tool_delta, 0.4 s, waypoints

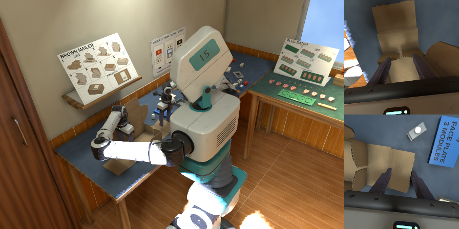R -90 1130 1487, -11 99 -1, 60 7 80, 62. L -300 1084 1215, 4 100 8, -80 -2 60, 67. Base. Camera 1167, -2 58 81, 100 4 0

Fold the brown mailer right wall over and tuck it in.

R501508520500500500500 L505498523504501500502 B500500500
